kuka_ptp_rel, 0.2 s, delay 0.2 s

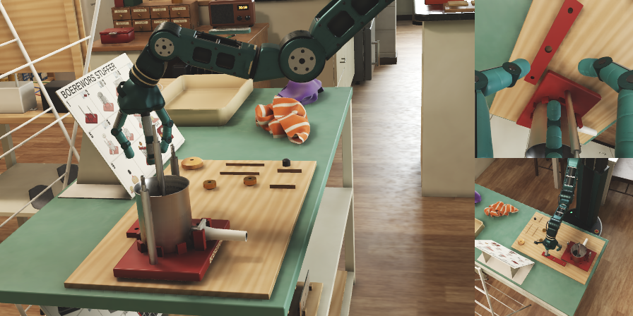R joints -27 42 66 -8 -69 -169, 607 250 159, 0 0 -100, -96 -27 0, 62, tips 0 -39 153, 34 20 152, -34 20 152. Torso joints 719. Base. Camera -261 1348 629, 48 -81 -34, -87 -48 -8

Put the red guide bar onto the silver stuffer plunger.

PTP_REL {A1 0.00, A2 0.11, A3 0.10, A4 0.01, A5 -0.21, A6 -0.03}
GRIP(62.0)
SET_torso({t1 -19.9})
